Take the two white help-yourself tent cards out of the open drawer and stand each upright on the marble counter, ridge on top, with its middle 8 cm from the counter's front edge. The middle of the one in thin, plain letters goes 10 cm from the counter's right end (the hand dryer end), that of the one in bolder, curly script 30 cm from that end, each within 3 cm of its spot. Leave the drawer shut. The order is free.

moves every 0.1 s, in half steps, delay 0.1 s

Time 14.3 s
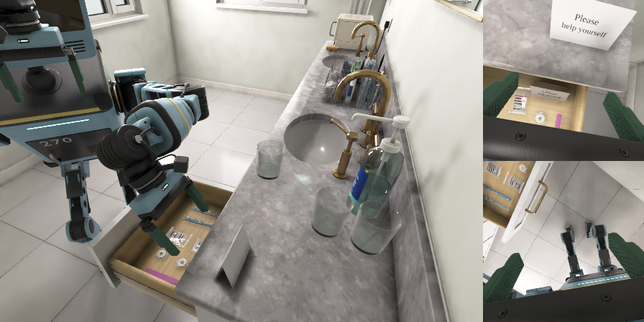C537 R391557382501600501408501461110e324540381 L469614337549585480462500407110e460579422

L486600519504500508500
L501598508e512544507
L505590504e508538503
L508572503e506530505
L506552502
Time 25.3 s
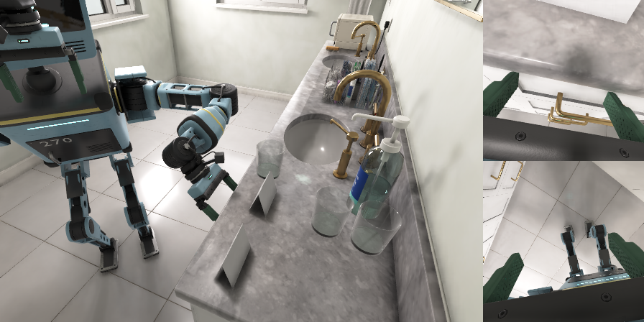C537 R392557382501600501408501461110e324540381 L491636374565571474463500407110e481593460

L446472522e498482499
L453474520
L464482515
L474488511
L488494506
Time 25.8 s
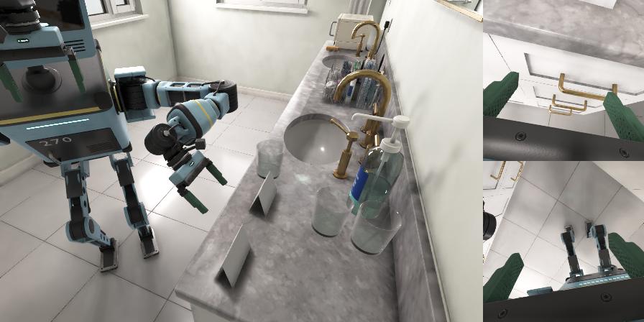C537 R391557382501600501408501461110e324539381 L479630379565571473462500407110e481589460

hold
hold
hold
hold
hold
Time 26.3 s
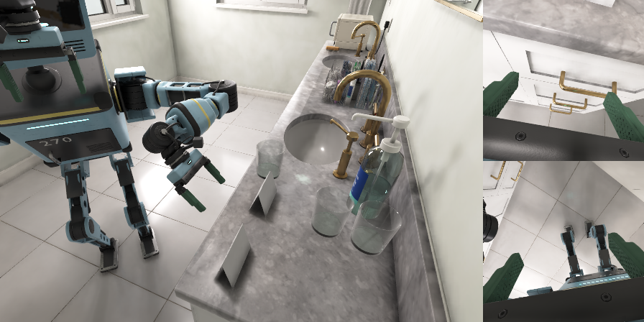C537 R391557382501600501408501461110e324539381 L478629379565571473462500407110e481589460

hold
hold
hold
hold
hold
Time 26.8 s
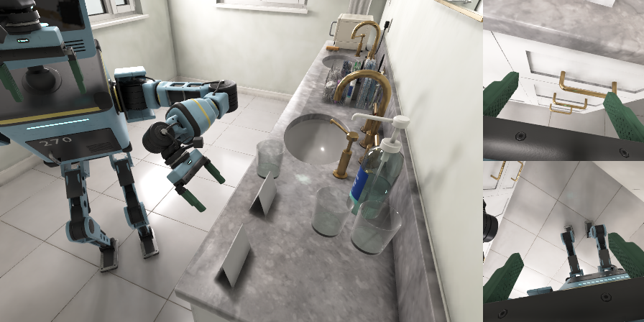C537 R391557382501600501408501461110e324539381 L478630379565571473462500407110e481589460

done
